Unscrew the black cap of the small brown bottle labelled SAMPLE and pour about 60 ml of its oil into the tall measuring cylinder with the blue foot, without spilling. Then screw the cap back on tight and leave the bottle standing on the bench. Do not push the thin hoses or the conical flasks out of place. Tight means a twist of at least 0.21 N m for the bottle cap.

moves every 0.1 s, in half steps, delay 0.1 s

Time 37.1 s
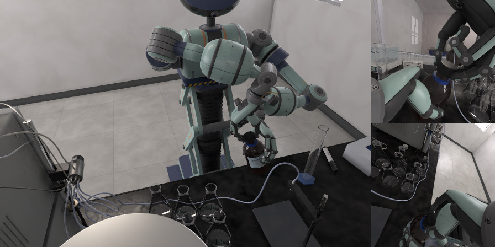C537 R545639412533594498406533510029t516521624i524565625m507565625r490543556e480567444 L552660410459572444437522574062t516489625i520412627m504413626r487412622e628651490

R494484503
R489472505
R485464506
R483460506 L505490511503500504500
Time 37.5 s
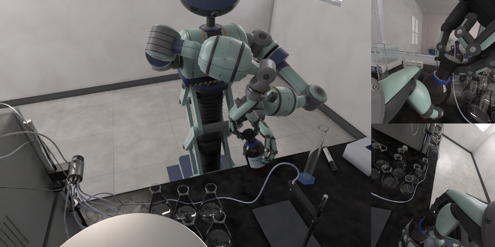C537 R543635412533594498406533510029t516521624i524565625m507565625r490543556e478566445 L552661410459572444437522574062t516489625i520412627m504413626r487412622e628651490

R485460504 L512482518507502507500
R491468505 L525472527511504511500
R495482505 L534462534516504518500e543472525
R498492504 L543460540519504523500t500461490m501521497e550466532
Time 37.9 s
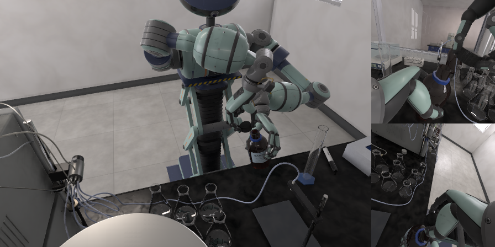C537 R541628412533594498406533510029t516521624i524565625m507565625r490543556e475563446 L555657414453572450437512577062t516489625i520412627m504412626r487412622e632650493

R498496504 L545458540521506525500e553464541
L548460538521506525500e551466545
L550460532521504525500e547466546
L551466530521506525500e543468548
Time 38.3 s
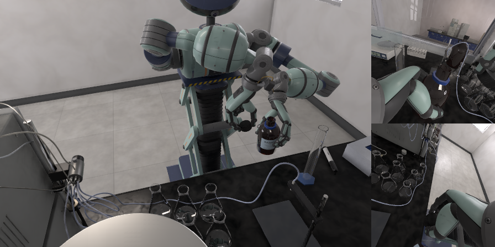C537 R541628412533594498406533510029t516521624i524565625m507565625r490543556e475562446 L565648423437569463440487579062t515489625i520412627m504412626r487412622e644642502

L553468527521506523500e539468547
L555472525521506523500
L556472521521506525500
L554476519521504525500
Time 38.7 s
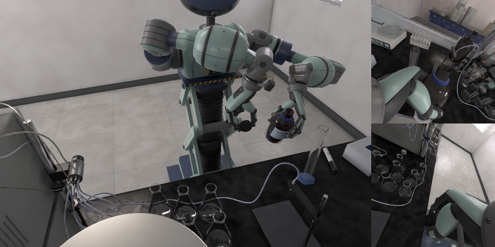C537 R541628412533594498406533510029t516521624i524565625m507565625r490543556e475562446 L577642428424561477448463577062t514489625i520412627m504412626r487411622e654634515

L551480514519504523500
L543484511516504518500
L535486508512504514500
L523490507509502509500
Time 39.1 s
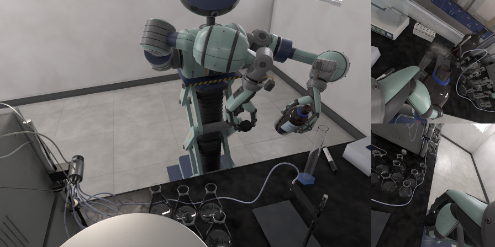C537 R541628412533594498406533510029t516521624i524565625m507565625r490543556e475562446 L587638431414550487458446572062t514489625i520411627m504412626r487411622e659630524

L513494506505500507500
L505496505
Rt499515497
hold
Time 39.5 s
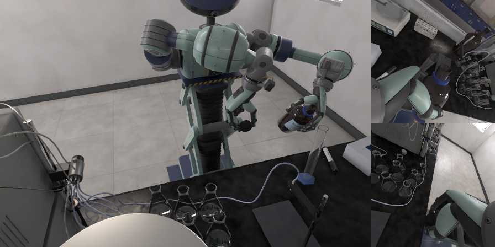C537 R541628412533594498406533510029t515521624i524565625m507565625r490543556e475562446 L590637432412546489461441571062t514489625i520411627m504412626r487411622e659629526

hold
L504496497510504501500
L509496491522506503500
L512494487529504510500
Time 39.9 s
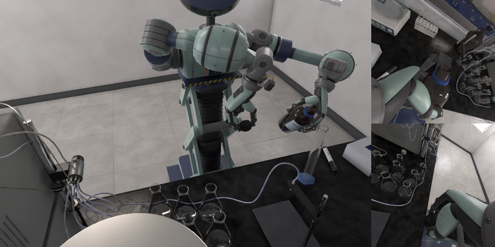C537 R541628412533594498406533510029t514522624i524565625m507565625r490543556e475562446 L591637431412546494462437568062t514489625i520411627m504412626r487411622e659629524

L512492485533500514500
L511488491532500516500
L506486501532500516500
L501484506532500516500
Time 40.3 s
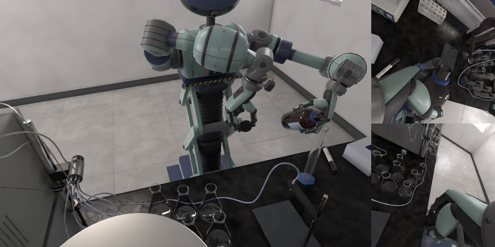C537 R541628412533594498406533510029t514522624i524565625m507565625r490543556e475562446 L593635428407536505471419550062t514489625i520411627m504412626r487411622e656629515

L499480508532500516500
Rt502515497 L497478506532500516500
L497478506532500516500
L498478504529500514500
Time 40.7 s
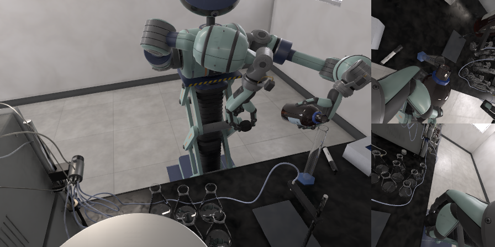C537 R541628412533594498406533510029t515522624i524565625m507565625r490543556e475562447 L593631429403522513482406528062t514488625i520411627m504412626r487411622e653629509

L500482504521500511500t504458488i501517500m501523496
L500488504511500505500i501519499
L500494504
hold
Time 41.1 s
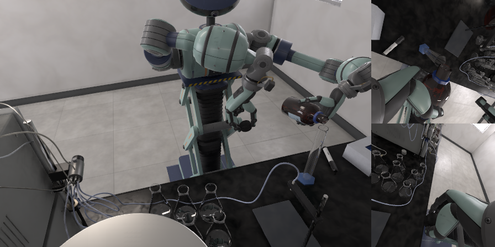C537 R541628412533594498406533510029t515522624i524565625m507565625r490543556e475562447 L593628429402514515489402515061t516489625i521412627m504412626r487411622e651628505

hold
hold
hold
hold
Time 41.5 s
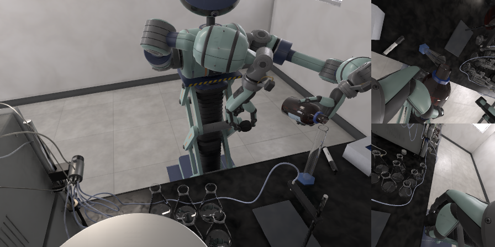C537 R541628412533594498406533510029t515522624i524565625m507565625r490543556e475562446 L593628429402514515489402515061t517488625i521412627m504412626r487411622e651628505

L500494504504500502500
L500490504507500505500
L498492504506500503500
hold
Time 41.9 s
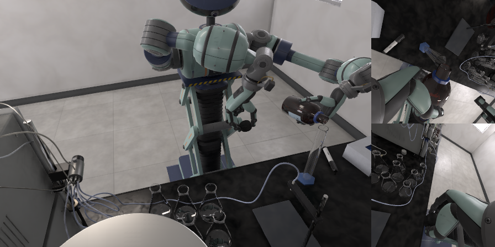C537 R541628412533594498406533510029t515522624i524565625m507565625r490543556e475562446 L593627429402511516491401511061t517488625i521412627m504412626r487411622e651628504

hold
hold
hold
hold
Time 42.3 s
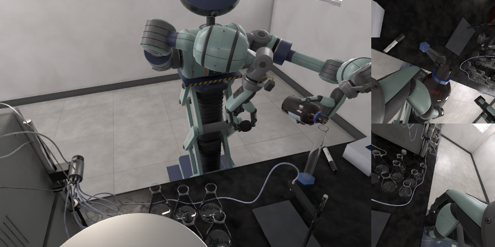C537 R541628412533594498406533510029t515522624i524565625m507565625r490543556e475562446 L593627429402511516491401511061t517488625i521412627m504412626r487411622e651628504

L500494504504500502500
L500492504507500505500
L500492504506500503500
hold
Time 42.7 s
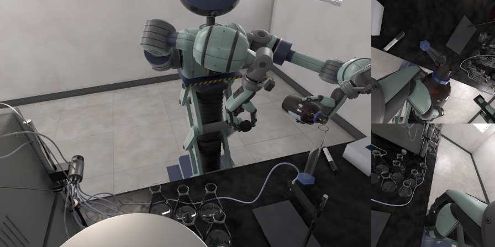C537 R541628412533594498406533510029t515522624i524565625m507565625r490543556e475562446 L593627429402508516493401507061t517488625i521412627m504412626r487411622e650628503

hold
hold
hold
hold
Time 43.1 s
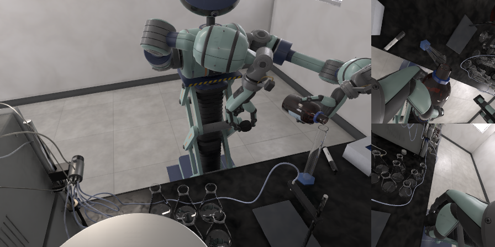C537 R541628412533594498406533510029t515522624i524565625m507565625r490543556e475562446 L593627429402509516493401507061t517488625i521412627m504412626r487411622e650628503

L498494504506498503500
L498492504507498505500
L500492504506500503500
L500494504
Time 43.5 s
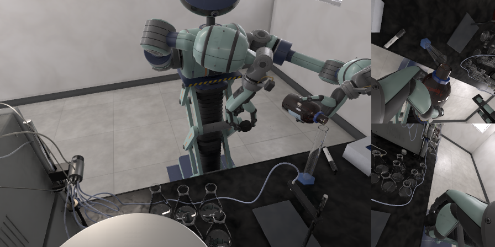C537 R541628412533594498406533510029t515522624i524565625m507565625r490543556e475562446 L593626429401506516495400503061t517488625i521412627m504412626r487411622e650628502

hold
hold
hold
hold
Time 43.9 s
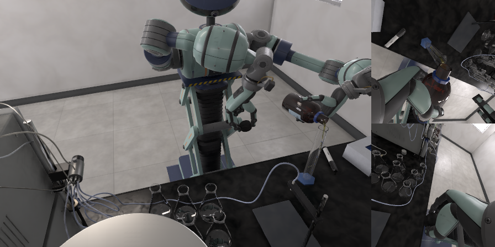C537 R541628412533594498406533510029t515522624i524565625m507565625r490543556e475562446 L593626429401506516495400502061t517488625i521412627m504412626r487412622e650628502

hold
L498494504504500502500
L500492504508500503500
L500492504
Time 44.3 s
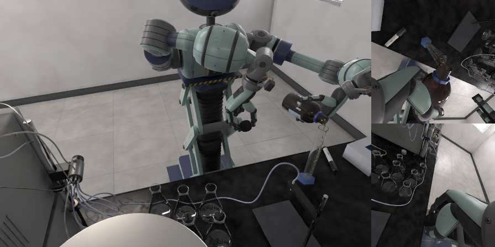C537 R541628412533594498406533510029t515522624i524565625m507565625r490543556e475562446 L593625429401505516495400501061t517488625i521412627m504412626r487412622e650628502

hold
L498496504500500502500
hold
hold
